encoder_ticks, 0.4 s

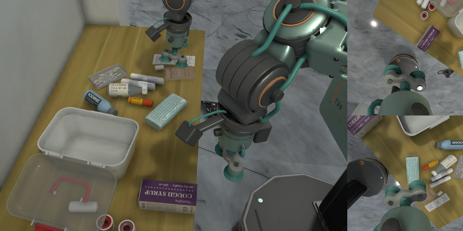R joints 143 21 45 95 62 -43 99, 553 -208 1012, 8 2 -100, 84 -55 5, 40. L joints 153 17 47 92 71 -57 159, 498 184 1104, 2 -1 -100, 12 -99 1, 40. Torso joints 549. Camera 621 478 1553, -7 -67 -74, -100 10 0
3672,2291,2557,3125,2750,1563,3178,40,3788,2244,2586,3100,2861,1398,3856,40,549

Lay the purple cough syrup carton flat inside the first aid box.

3613,2241,2643,3178,2676,1673,3290,40,3788,2243,2586,3100,2861,1398,3856,40,549
